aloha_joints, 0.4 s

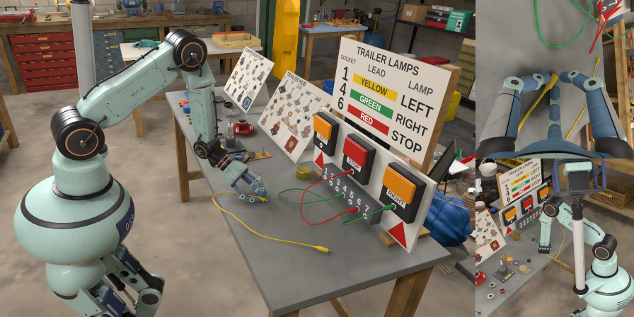R joints -34 49 120 65 -57 53, 489 133 839, 74 -38 -55, -16 -90 40, 19, tips 0 -18 146, 15 8 147, -15 9 146. Torso joints 288. Base. Camera 430 -835 1545, -2 87 -50, 100 2 1
[-0.589, 0.855, 2.095, 1.128, -1.003, 0.932, 0.13, 0.000, -0.018, 0.146, 0.015, 0.008, 0.147, -0.015, 0.009, 0.146, 0.288, 0.000, 0.000, 0.000]

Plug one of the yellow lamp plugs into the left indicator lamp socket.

[-0.585, 0.861, 2.089, 1.124, -1.002, 0.932, 0.06, 0.000, -0.012, 0.146, 0.009, 0.005, 0.146, -0.011, 0.007, 0.145, 0.288, 0.000, 0.000, 0.000]
